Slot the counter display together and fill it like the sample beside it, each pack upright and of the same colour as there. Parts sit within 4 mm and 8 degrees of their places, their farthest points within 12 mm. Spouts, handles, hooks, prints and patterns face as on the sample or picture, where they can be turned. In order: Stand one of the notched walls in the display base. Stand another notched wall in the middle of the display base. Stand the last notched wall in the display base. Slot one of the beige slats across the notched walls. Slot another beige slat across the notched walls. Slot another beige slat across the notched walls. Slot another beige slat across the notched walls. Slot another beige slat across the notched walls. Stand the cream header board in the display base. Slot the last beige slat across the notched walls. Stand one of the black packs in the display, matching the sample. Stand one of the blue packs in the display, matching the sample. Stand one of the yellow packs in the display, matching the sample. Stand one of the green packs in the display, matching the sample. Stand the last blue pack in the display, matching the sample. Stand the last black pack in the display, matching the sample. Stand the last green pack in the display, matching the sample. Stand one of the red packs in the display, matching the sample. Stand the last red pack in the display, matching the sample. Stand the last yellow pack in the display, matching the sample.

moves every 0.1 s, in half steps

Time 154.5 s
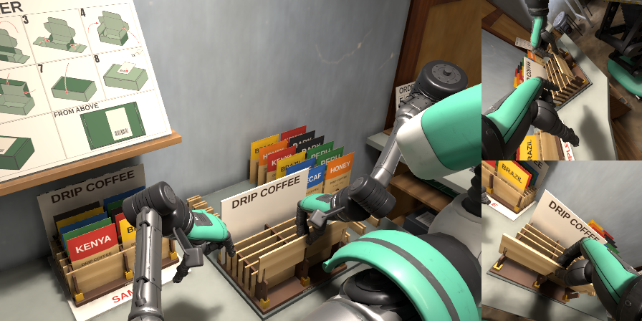C531 R537658431493599508447489584000t514541624i523554626m506555625r490543556l479539553e603588471 L485650403489598514419500442072t515513623i515395624m506456575r490460566l479461559e486610304

R501530498
R501530498
R502530501
R502524501
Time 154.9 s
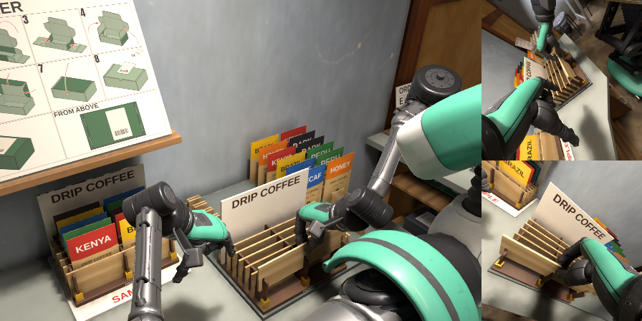C531 R537664431493599508446489584000t514541624i523554626m506555625r490543556l479539553e601590471 L485650403490598514419500442072t515513623i515395624m506456575r490460566l479461559e486610304

R502520501
hold
R500506500
hold
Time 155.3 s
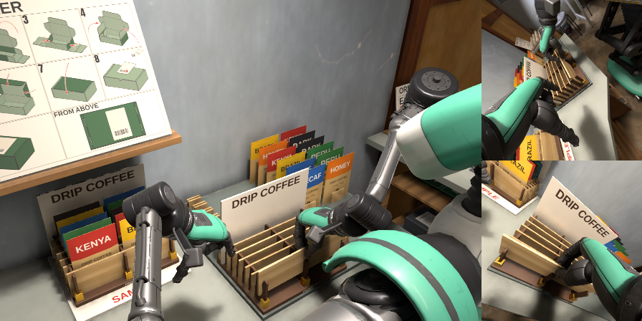C531 R537666431493599508446489584000t514541624i523554626m506555625r490543556l479539553e600591471 L485650403490598514419500442072t515513623i515395624m506456575r490460566l479461559e486610304

hold
Rt502515494i498491496m500494497l500499501
Rt501505498i499497499m500498499
Rt500499500i500501500m500501500l500501500
Rt500499500i500501500m500501500l500501500
Rt500499500i500502500m500502500
Rt500498500i500502500m500502500
Rt500497500i500504500m500504500l501500500
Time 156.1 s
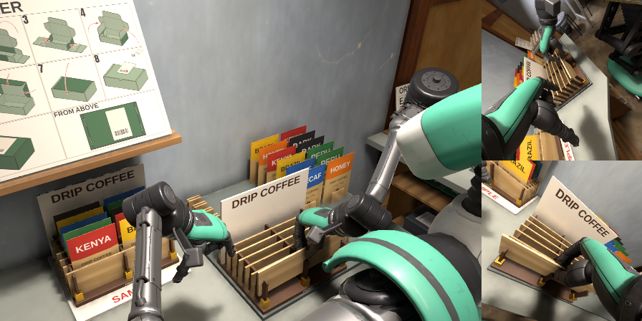C531 R537666431493599508446489584003t514538624i523556626m506557625r490543556l478540553e600591471 L485650403490598514419500442072t515513623i515395624m506456575r490460566l479461559e486610304

Rt500497500i500503500m500502500
Ri500503500r500498502l501500502
Ri500501500r500499503l500500503
Rr500498507
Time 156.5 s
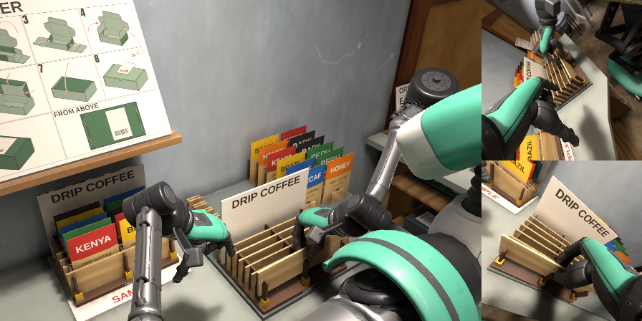C531 R537666431493599508446489584009t514535624i523560626m506559625r490542558l479539554e600591471 L485650403490598514419500442072t515513623i515395624m506456575r490460566l479461559e486610304

Rr500500504l500500502
R500496500r500499503l500500502
R500478500t501500500r500500502
R500454500i500499499l501500502 L502500501
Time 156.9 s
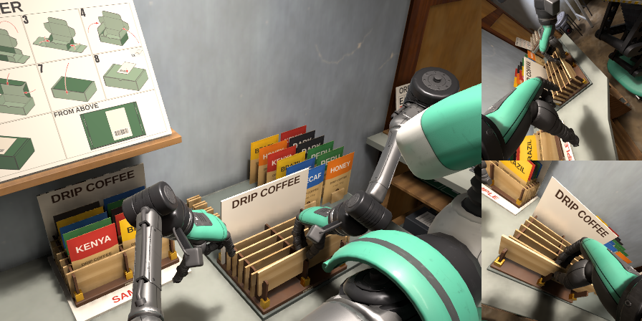C531 R537665431493599508446489584009t515535624i523560626m506559625r490541562l478539557e601591471 L485650404490598514419500442072t515513623i515395624m506456575r490460566l479461559e486610304

R500426500r500500502 L517500510
R500406503r500500502l501500502 L536502519
R503396512 L558506532
R506400529r500499501 L574508541
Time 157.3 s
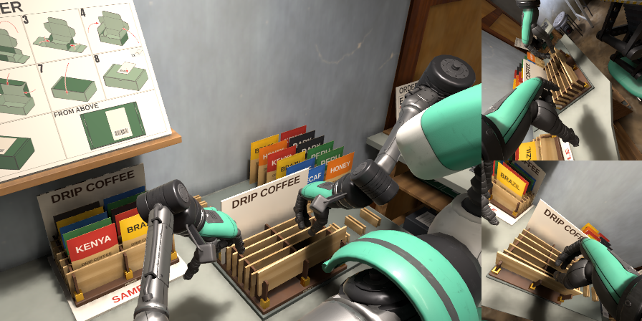C531 R537650431493599508446489584009t515535624i523558625m506559625r490541565l479539559e607583471 L490650406489598514419500442072t515513623i515395624m506456575r490460566l479461559e484611307

R511424560502500501500r500499501 L585508547500502500500
R514450587 L588508549
R516476603502498501500 L590510550e471520560
R517490606503498502500 L590510550
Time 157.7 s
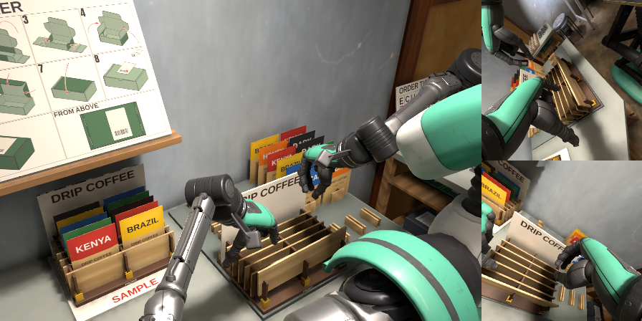C531 R539636447492599509446488583009t515535624i523559625m506559625r490540566l479539559e623583476 L509652417490598514418500443072t515513623i515395624m506456575r490460566l479461559e478616317

R519500607 L589508547
R517500606503498502500 L589508547
R517500606503498502500e573522508 L588510546
R517500609504498501500 L582510544
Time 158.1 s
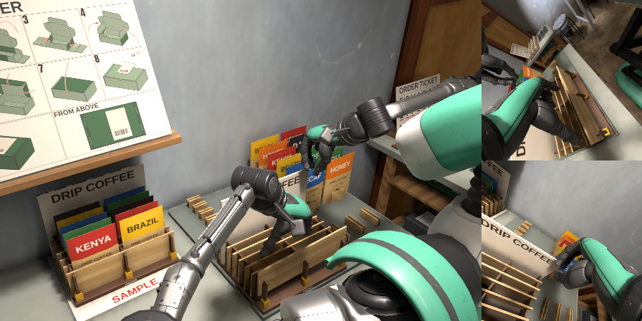C531 R543636469490599511445486582009t515535624i523559625m506559625r490540566l479539560e639589480 L528654427490598514418500443072t515513623i515395624m506456575r490460566l479461559e474620335

R517498609504500501500 L560518533
R518502607503500502500 L538526520
R517500606505498504500 L516518509
R518500605 L506506502501502498500
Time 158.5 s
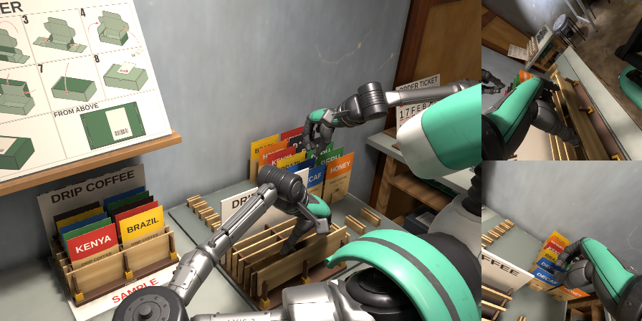C531 R546636489489599513445483582009t515535624i523559625m506559625r490540566l479539560e650594480 L537658432490598514418500443072t515512623i515395624m506456575r490460566l479461559e473623345

R517498606503498502500
R517500606503500502500
R517502606503500502500
R517502606503498502500
